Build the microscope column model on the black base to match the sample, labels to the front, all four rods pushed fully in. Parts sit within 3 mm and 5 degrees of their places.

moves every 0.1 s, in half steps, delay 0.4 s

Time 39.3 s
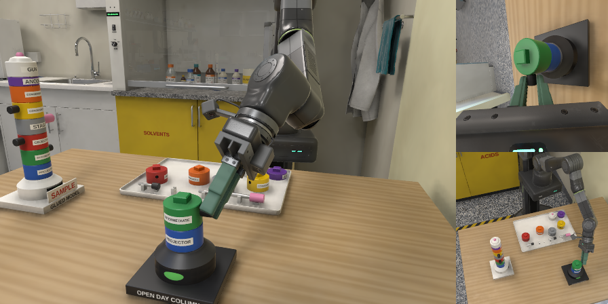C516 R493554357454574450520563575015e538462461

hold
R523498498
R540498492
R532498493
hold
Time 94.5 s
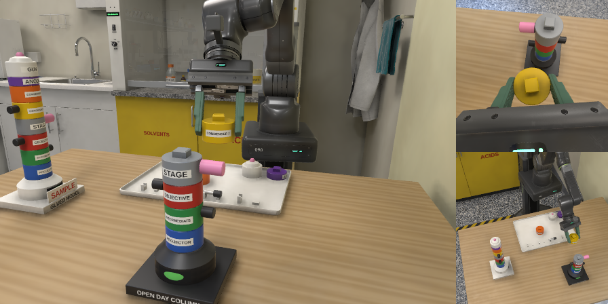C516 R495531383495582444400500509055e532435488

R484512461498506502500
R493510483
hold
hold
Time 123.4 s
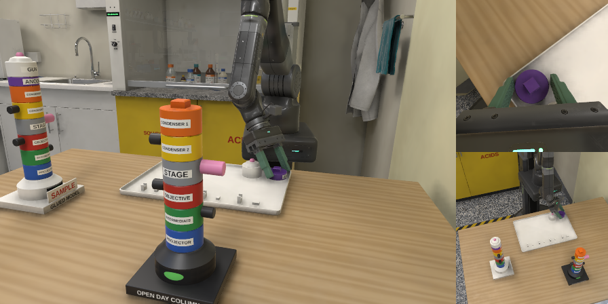C516 R536579464538582457425500434054e518436492

R495430491500506500500
R489418478500510500500
R482416461500520500500
R474418445500530500500
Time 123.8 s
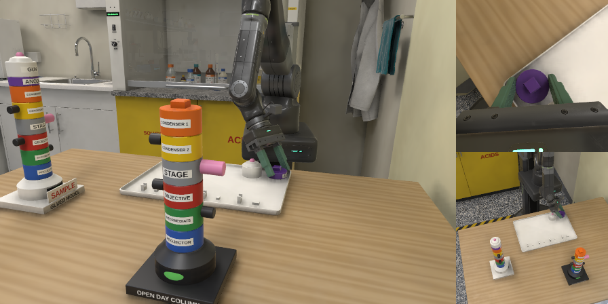C516 R536577464538582457425500434054e520434494

R468424434498536500500
R465430428498536500500
R462436423500536500500
R462440423500538500500
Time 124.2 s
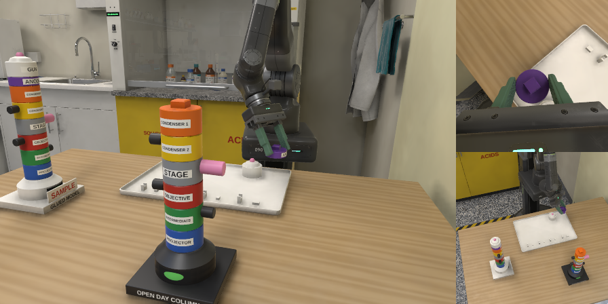C516 R533560459534582454419500441054e532423511

R460442421500538500500
R460444421500538500500
R458448418498536500500
R458450418498536500500
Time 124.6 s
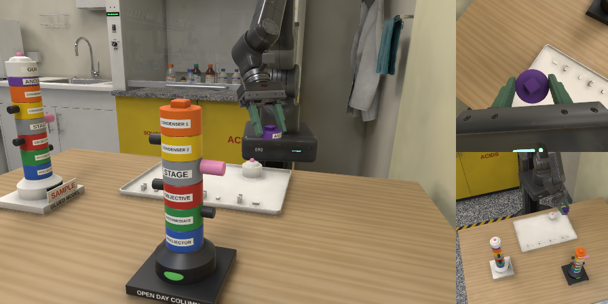C516 R525544443521582447407500464054e539418521

R456452418500538500500
R456454418500538500500
R456456418498536502500
R456458418498536502500
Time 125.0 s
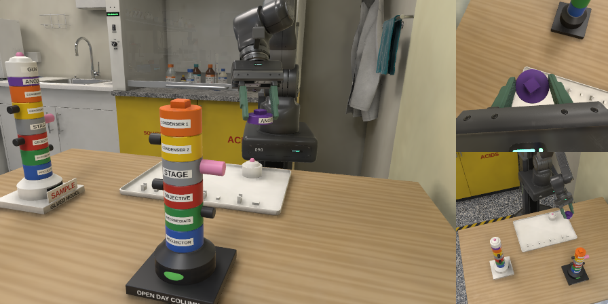C516 R516532425505582443400500491054e541419520

R457460416500536500500
R457460416500536500500
R454462418498536500500
R454464418498536500500
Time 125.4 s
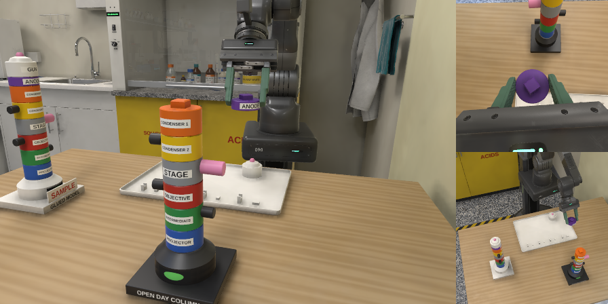C516 R507522406489582444402500519054e541422511

R455466416500536500500
R457470416500536502500
R457474414498532502500
R459482416498526502500
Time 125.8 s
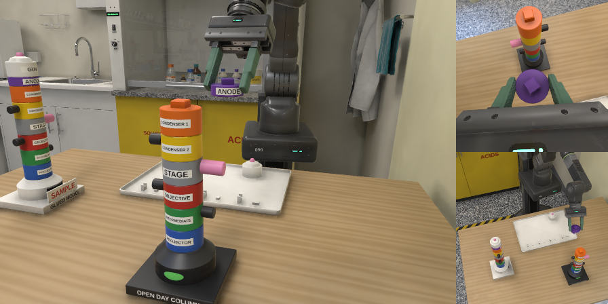C516 R497513387474582449411500545054e540429497

R469504438498514502500
R483522465498506500500
R492514487
hold
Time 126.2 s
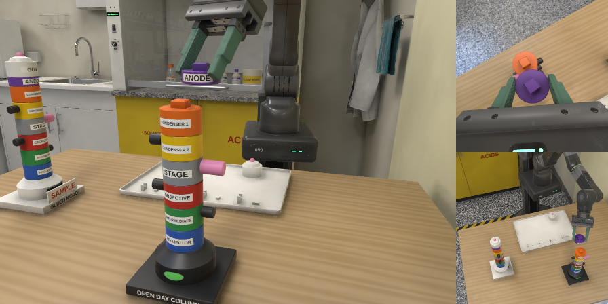C516 R487507368462582458426500567054e537442478

hold
hold
R502502502
R502506502500498502500
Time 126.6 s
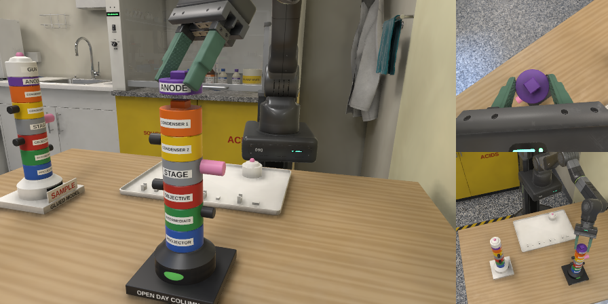C516 R482510358459582461431500573054e535453468

R502512502
R501516504500500500500
R501516504
R500514502
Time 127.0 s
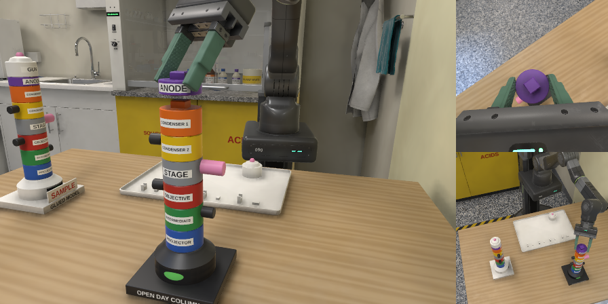C516 R482510358459582461431500573054e535453468

R500508502
hold
hold
R502502502500500500514
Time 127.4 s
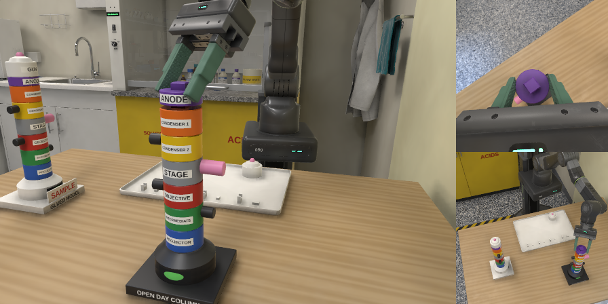C516 R482514358459582461431500572054e535453468

hold
hold
hold
R500500502
hold
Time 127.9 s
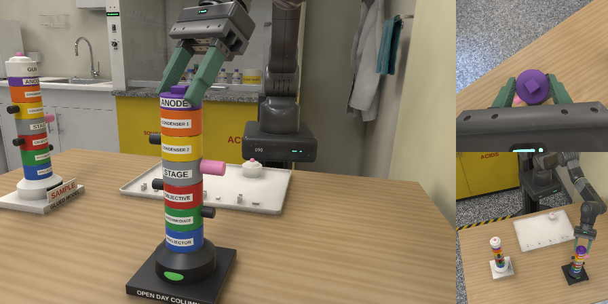C516 R482514358458582460431500572054e535453468

hold
hold
R505468505500500500503
R510440514500498500500
R516438537500490500500
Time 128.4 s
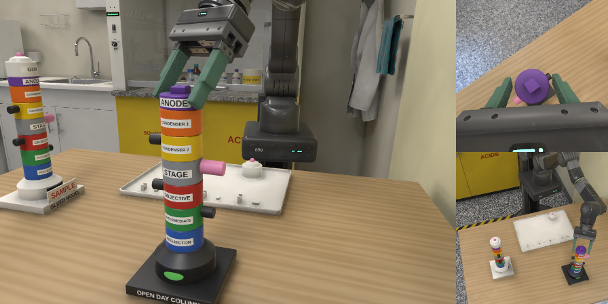C516 R482515358459582460431500572068e535453468

R521454560500480500500
R520474566500470502500
R519494560498464502500
R519506556498464500500
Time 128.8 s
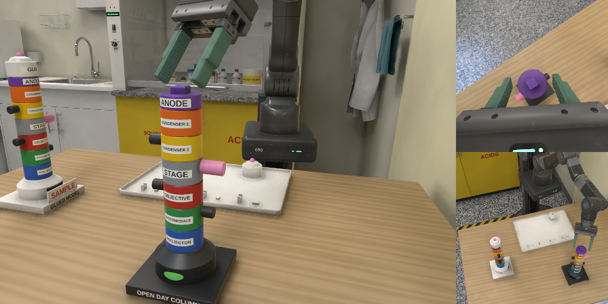C516 R484507360459582460430500571068e536451470

R520508554500464500500
R518510553500462500500
R518512553500462500500
R519514556498462500500
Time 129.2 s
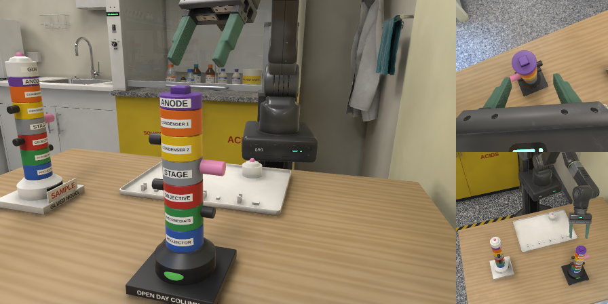C516 R488503373469581450415500553071e537436485

R519516556498462500500
R518516553500462500500
R518516553500462500500
R520520554500462500500
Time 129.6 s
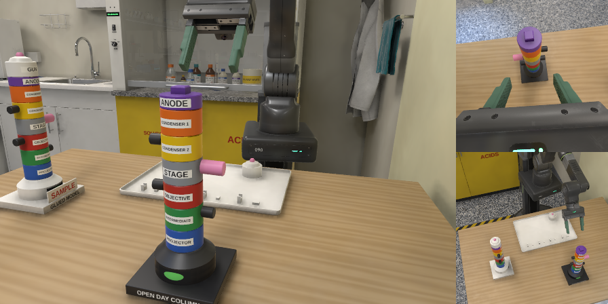C516 R492506385484581443403500526071e536429498

R519520556500462500500
R517520555500462500500
R517520555500462500500
R519522556500462500500
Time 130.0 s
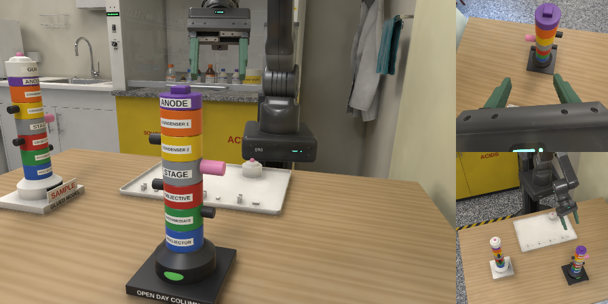C516 R496510397501580440400500497071e535424506

R518524553500462500500
R518524553500462500500
R517524555502462500500
R517526555502462500500
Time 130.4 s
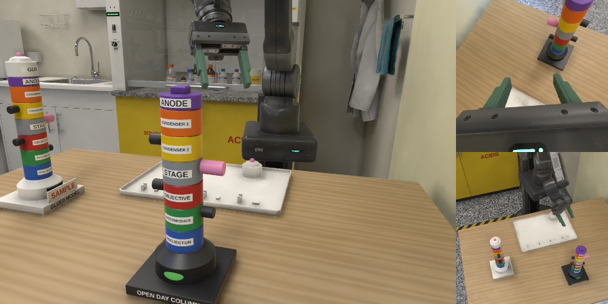C516 R500515409519580442405500469071e532422512

R517526555500462500500
R517528555500462500500
R517528555500462500500
R516530553502462500500
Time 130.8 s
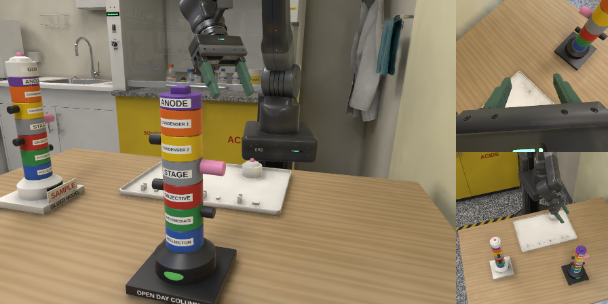C516 R503521420534580450418500443071e530422513

R516530553502462500500
R516530553500464502500
R516532553500464502500
R516534553502462500500
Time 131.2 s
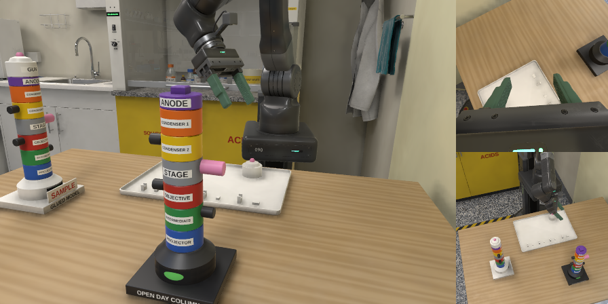C516 R507527432547580462438500422071e527423513

R514534551502462500500
R512534551500462502500
R514536551500462502500
R514538549502464502500
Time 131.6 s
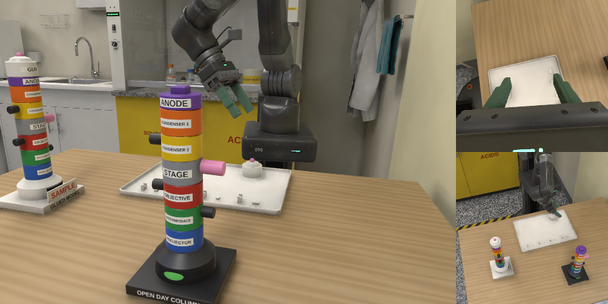C516 R510534444555580477462500407071e524424511

R513540547502464502500
R511542544500462502500
R511544542500462502500
R511556542500464502500
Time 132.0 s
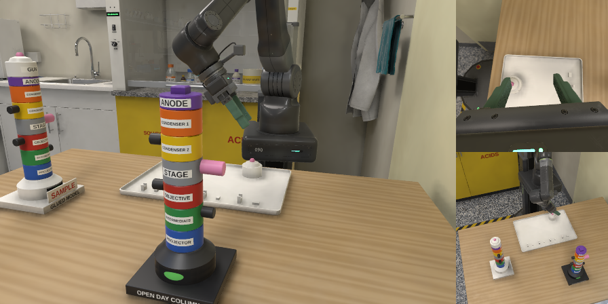C516 R513542455559581494491499400071e522427507

R512566540500466502500
R512566528502478502500
R512558516500490502500
R509536508
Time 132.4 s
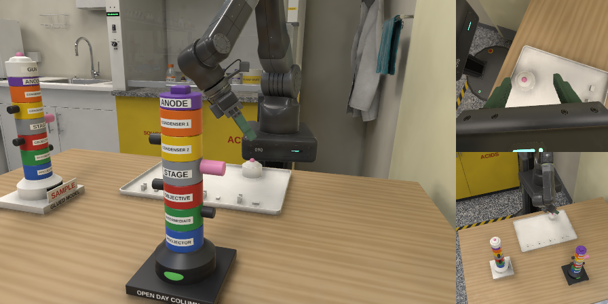C516 R515553464557581511520500402071e521430501

R504510503500500500500
hold
hold
hold
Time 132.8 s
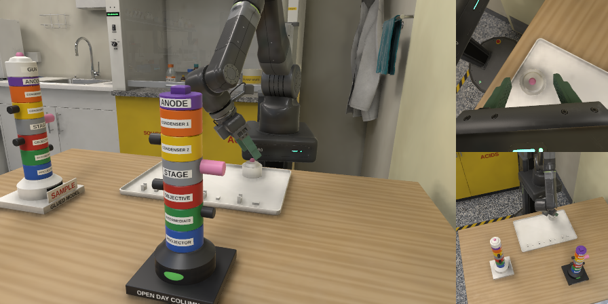C516 R517566470554582519534500406071e518436492

hold
R508528503
R511554506
R511554506
R509538506
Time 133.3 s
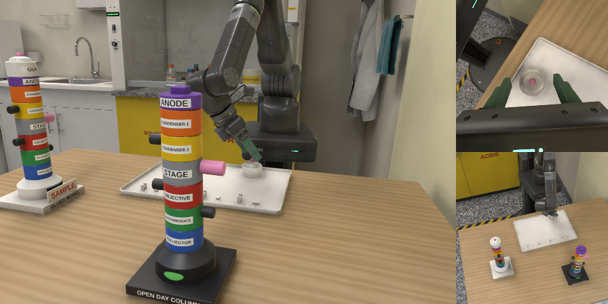C516 R517567470554582519533500406071e518437490

R508520503
hold
hold
hold
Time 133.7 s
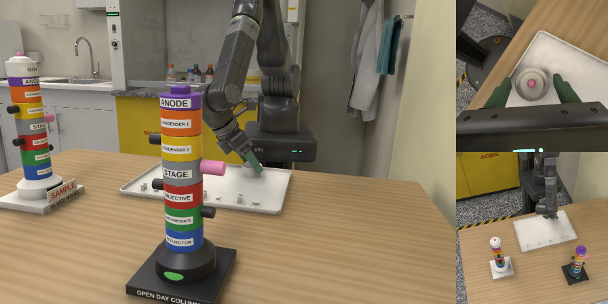C516 R519577470554582519533500406071e516442485

R500498502500500500460
R500498502500500500460
R502498502500500500460
R502498502500500502460
R502498502500500502490
R502498502500500500490
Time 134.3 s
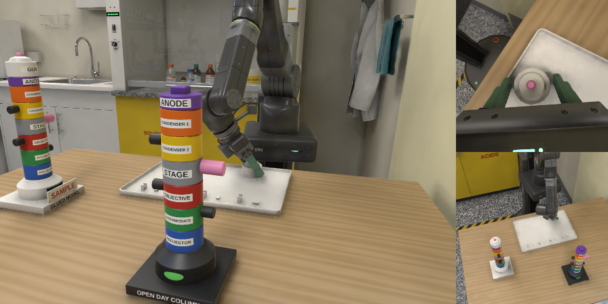C516 R520578470554582519533500406071e515444483

R502486500498500500490
R500462500
R501440496500506500500
R498424486500514500500
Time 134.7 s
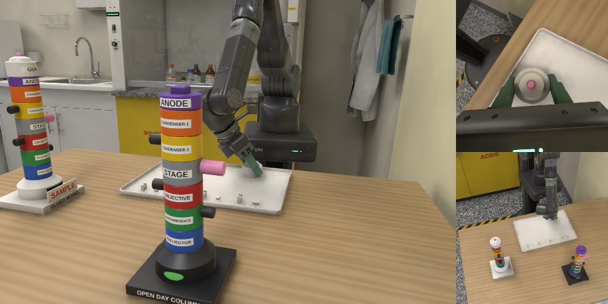C516 R520578470554582519533500406054e516444483

R496424475500524500500
R493436468500532498500
R493448467500536498500
R492454464500538500500
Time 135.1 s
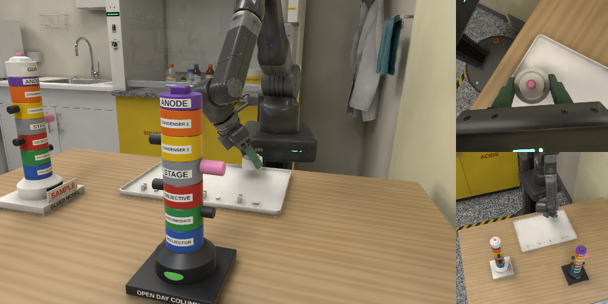C516 R520571470554582518532500405054e518439488

R492456462500538500500
R492460462500536500500
R492462460500536500500
R491462458498538500500
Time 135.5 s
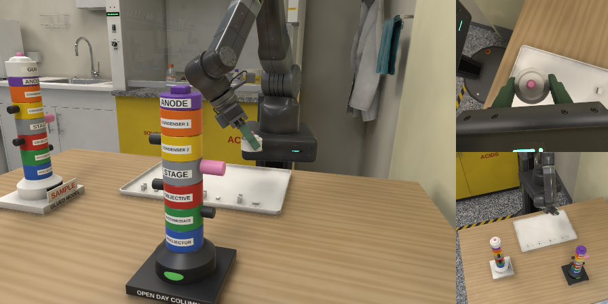C516 R518557463557582505509500400054e521431499

R488462460498538500500
R488462460500536500500
R489464458500536500500
R489466456500538500500
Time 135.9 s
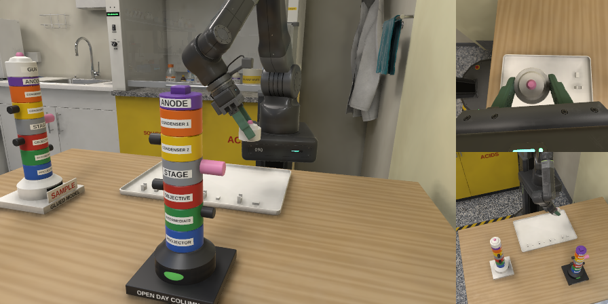C516 R516548454556582489481500402054e523427505

R487466457500538500500
R487466457498536500500
R487466455498536500500
R487468455500538500500
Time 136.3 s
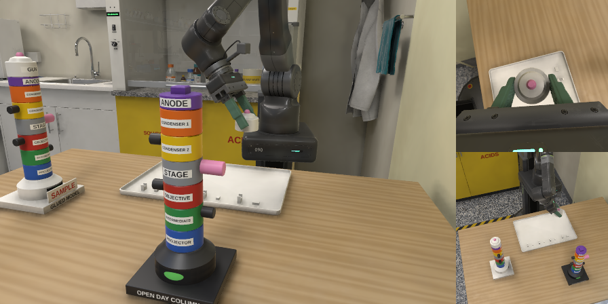C516 R513540444551582474454500411054e525424510

R485468457500538502500
R485468457500536502500
R485468457500536500500
R485470455498538500500
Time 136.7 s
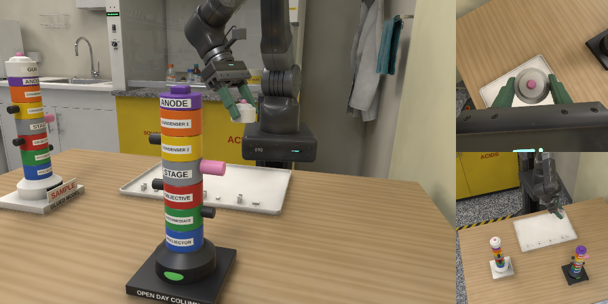C516 R510533434541582460430500428054e529422514

R485470455498538500500
R485470457500536500500
R483470457500536500500
R483472457500538502500
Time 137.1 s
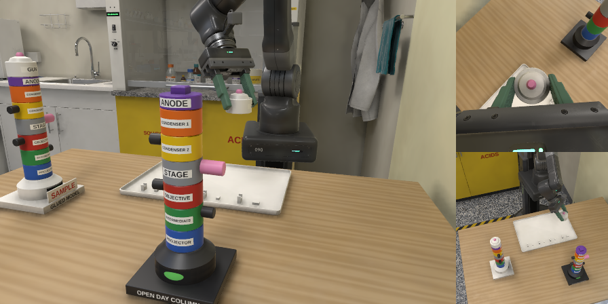C516 R506526424528582450413500451054e532421515

R485472457500538502500
R485472457498538500500
R483474457498538500500
R483474457500538500500
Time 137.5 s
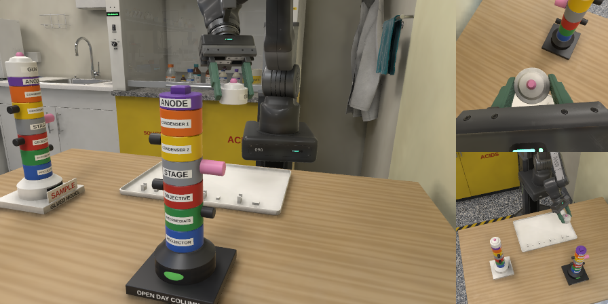C516 R502520414513582444403500478054e535421515

R482474459500538500500
R482474459498538500500
R484474459498538500500
R484476459500538500500
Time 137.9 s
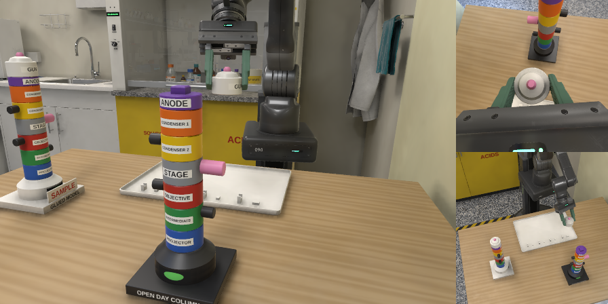C516 R499514404496582443400500506054e537422511

R482478459500538500500
R482478459498536500500
R482476459498536502500
R485478457500538502500
